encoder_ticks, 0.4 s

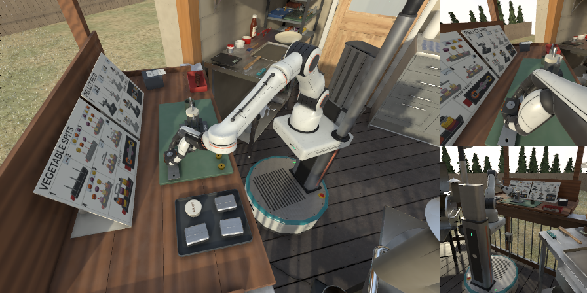R joints -24 37 77 -80 82 136, 804 95 1020, 64 -10 -77, -15 -99 0, 26, tips 20 32 176, 21 97 177, 9 63 90, -14 59 80, -31 59 73. Torso joints 492. Base. Camera 819 696 1649, -25 -66 -71, -94 35 0
1780,2469,2925,1133,2981,3597,26,20,32,176,21,97,177,9,63,90,-14,59,80,-31,59,73,492,0,0,2048

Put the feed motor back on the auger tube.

1780,2421,2847,1130,3071,3455,11,25,69,165,27,63,166,9,64,89,-15,60,80,-31,59,72,493,0,0,2048
